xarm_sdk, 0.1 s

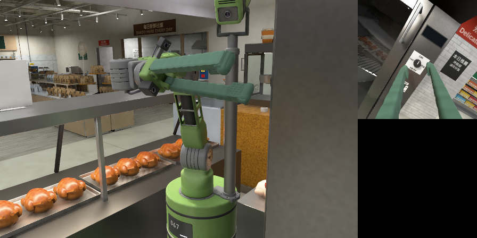R 575 498 1700, 0 100 0, 76 0 65, 70. Camera 1013 771 1746, -71 -66 -23, -68 73 -2
arm.set_servo_cartesian([575.4, 498.3, 1700.0, 89.9, -49.6, 179.9])
arm.set_gripper_position(423)

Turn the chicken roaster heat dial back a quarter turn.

arm.set_servo_cartesian([575.2, 478.0, 1700.1, 90.3, -49.6, 179.9])
